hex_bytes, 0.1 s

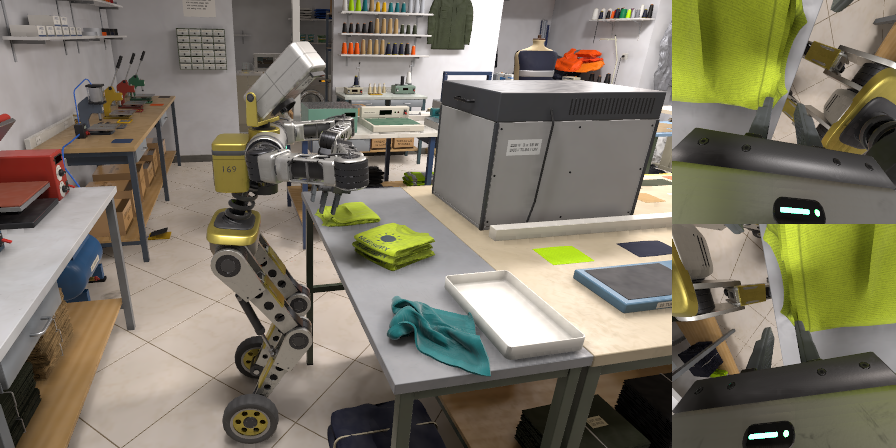R -18 537 1439, -21 98 0, 93 20 31, 30. L -52 537 1553, -17 98 -13, -93 -20 -31, 31. Base. Camera 1457, 1 38 93, 100 -2 0

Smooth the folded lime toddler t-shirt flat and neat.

80B8817DA7B17EF7FFB987F87817E684E7F1801B8F800800800
